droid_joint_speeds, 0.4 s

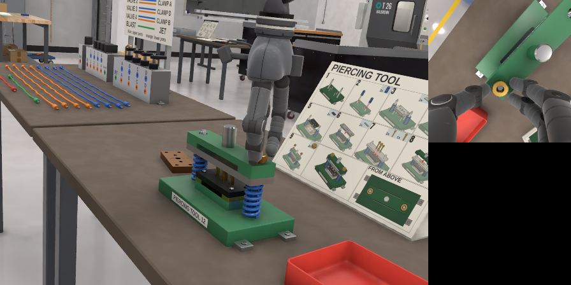R joints 121 42 -123 95 -76 21 91, 814 -350 153, 0 1 -100, 67 74 1, 32, tips 0 -28 177, 15 27 178, -15 26 178. Torso joints 673. Base. Camera 427 -1002 360, 41 87 -27, 91 -40 10

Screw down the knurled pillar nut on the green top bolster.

[0.12, -0.07, -0.22, 0.01, 0.17, 0.10, -1.80, 0.79, 0.000, 0.000, 0.000, 0.000, 0.000, 0.000, 0.000, 0.000, 0.000, 0.000, 0.000, 0.000, 0.000]
